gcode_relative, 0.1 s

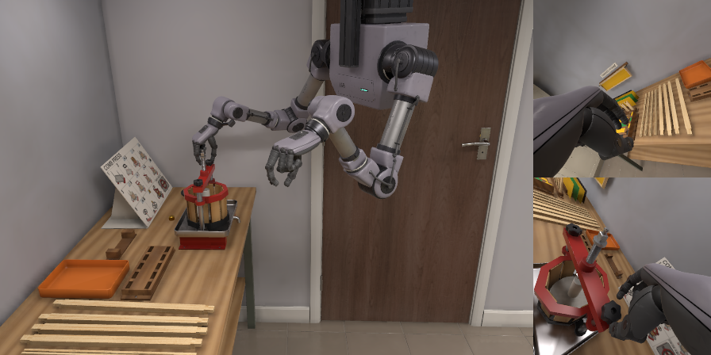R 483 -403 257, -1 -1 -100, 100 8 -1, 25, tips 13 18 124, 23 71 125, 5 43 74, -11 40 66, -27 37 60. L 509 289 410, 29 7 -95, -96 0 -29, 22, tips 15 -28 124, 22 -66 126, 5 -65 125, -11 -40 66, -27 -37 60. Base. Camera 984 1206 815, -40 -84 -36, -90 44 -3

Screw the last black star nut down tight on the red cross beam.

T1 G91 G1 X-1.6 Y0.8 Z-0.1 A0.0 B0.0 C0.0 S22.2
